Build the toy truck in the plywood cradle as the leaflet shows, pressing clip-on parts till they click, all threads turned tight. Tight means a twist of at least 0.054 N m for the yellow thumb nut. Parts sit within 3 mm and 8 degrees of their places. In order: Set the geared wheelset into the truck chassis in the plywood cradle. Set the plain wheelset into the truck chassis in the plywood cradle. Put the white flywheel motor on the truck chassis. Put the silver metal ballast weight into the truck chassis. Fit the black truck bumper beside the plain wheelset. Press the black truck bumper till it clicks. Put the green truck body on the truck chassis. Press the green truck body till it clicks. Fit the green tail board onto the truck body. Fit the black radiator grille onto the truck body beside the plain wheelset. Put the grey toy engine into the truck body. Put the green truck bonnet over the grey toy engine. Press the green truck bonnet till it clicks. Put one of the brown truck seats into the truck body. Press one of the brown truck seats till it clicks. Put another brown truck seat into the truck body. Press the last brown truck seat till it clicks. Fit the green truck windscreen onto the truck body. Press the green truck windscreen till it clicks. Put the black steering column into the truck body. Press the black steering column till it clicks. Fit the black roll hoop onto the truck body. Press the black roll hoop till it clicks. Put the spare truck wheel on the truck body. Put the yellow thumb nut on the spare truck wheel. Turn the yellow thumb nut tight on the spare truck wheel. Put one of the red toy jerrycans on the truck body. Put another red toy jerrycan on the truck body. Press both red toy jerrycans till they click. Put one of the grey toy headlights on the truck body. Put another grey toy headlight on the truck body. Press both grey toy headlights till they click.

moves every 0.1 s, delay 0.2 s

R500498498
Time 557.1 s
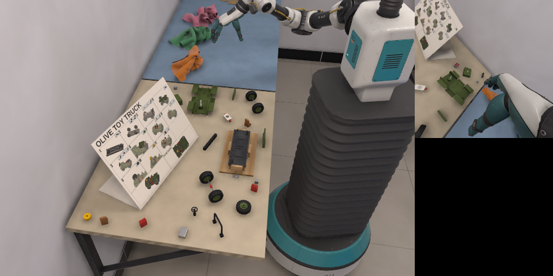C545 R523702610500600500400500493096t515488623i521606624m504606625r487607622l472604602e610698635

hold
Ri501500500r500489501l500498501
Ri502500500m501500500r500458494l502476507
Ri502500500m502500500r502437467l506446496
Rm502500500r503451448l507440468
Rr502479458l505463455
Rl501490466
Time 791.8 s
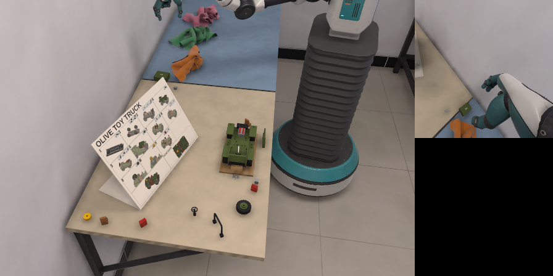C545 R461681624500600500401500483069t515505624i524589625m506589625r490540566l479539560e543682652

B462472522
B464473521
B465474520
B468476518
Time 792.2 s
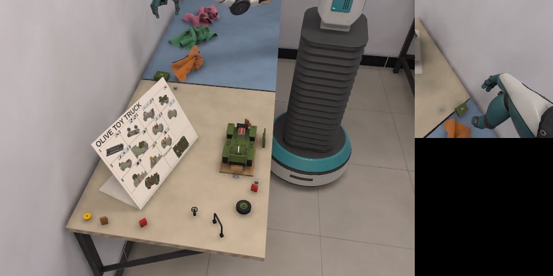C545 R457681631500600500403500476069t515505624i524589625m506589625r490540566l479539560e536682666

B471478517
B474481515
B478484513
B482487510
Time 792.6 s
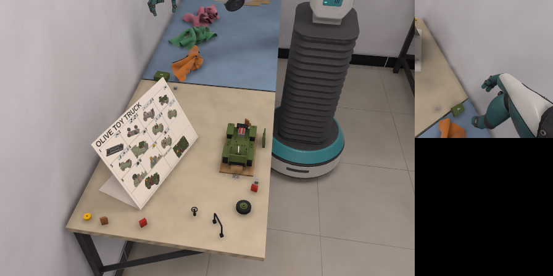C545 R454681636500600500404500471069t515505624i524589625m506589625r490540566l479539560e531683674

B486490508
B490493505
hold
hold
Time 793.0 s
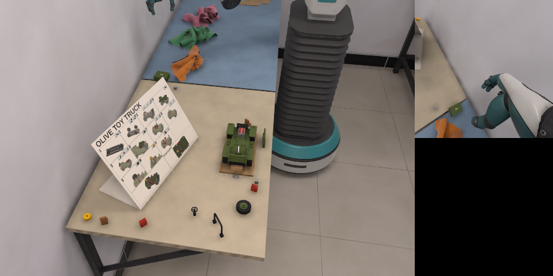C545 R452681638500600500405500468069t515505624i524589625m506589625r490540566l479539560e529683677

hold
hold
hold
hold
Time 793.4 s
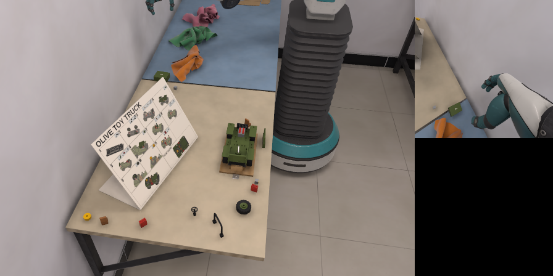C545 R452681638500600500405500468069t515505624i524589625m506589625r490540566l479539560e529683678

hold
hold
hold
R502499501
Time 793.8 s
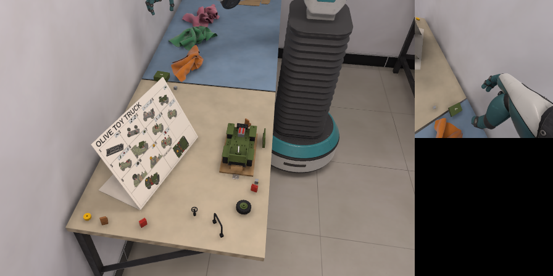C545 R452681638500600500405500468069t515505624i524589625m506589625r490540566l479539560e529682678

R502504501e499505500
R501511501e499513500
R502520500e498522500
R502525500e496526503
R502530501501500500500e495530508
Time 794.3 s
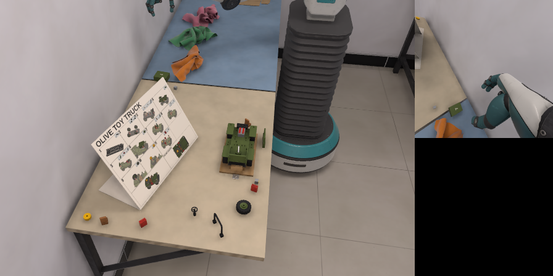C545 R452684638500600500405500468069t515505624i524589625m506589625r490540566l479539560e528685679

R501526502e495527507
R502521502e496524504
R502519502e496523504
R502521501e496523505
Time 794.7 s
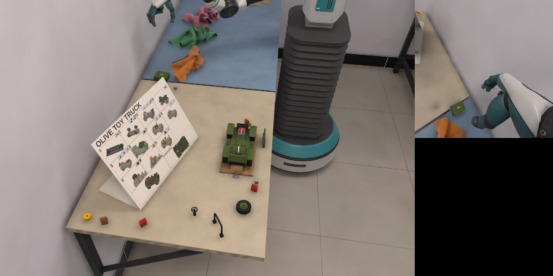C545 R452696638500600502405501468069t515505624i524589625m506589625r490540566l479539560e527697681

R502520501e496522506
R502519502e495521506
R502517502e495520507
R502514502499500500500e496518504
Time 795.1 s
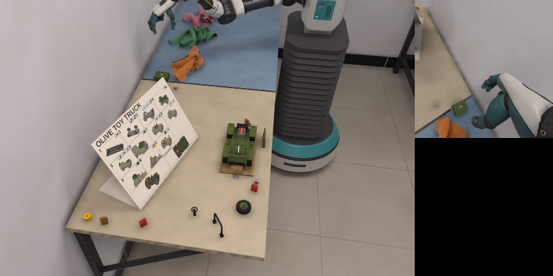C545 R452705638500600501405501468069t515505624i524589625m506589625r490540566l479539560e525706683

R502506503e497515498
R502500503499500500500
hold
hold
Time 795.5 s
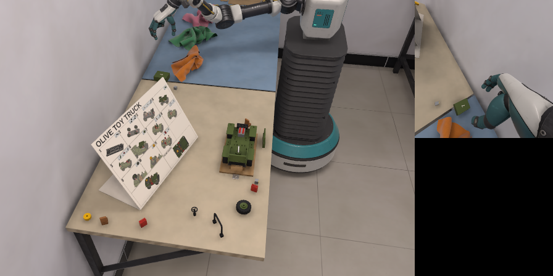C545 R452711638500600501405501468069t515505624i524589625m506589625r490540566l479539560e523714685

hold
hold
R500505500501496499500
R498511500502492498500
